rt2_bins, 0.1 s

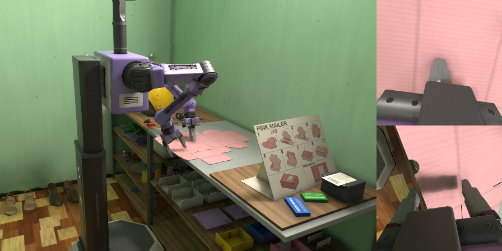R 329 -60 10, 42 2 -91, 90 6 42, 80. L 480 41 19, 2 -35 -94, -100 -2 -1, 0. Base. Camera -386 -1506 649, 45 84 -30, 89 -46 4

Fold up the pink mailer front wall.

0 130 128 134 128 128 128 38 128 128 128 128 128 128 255 128 128 128
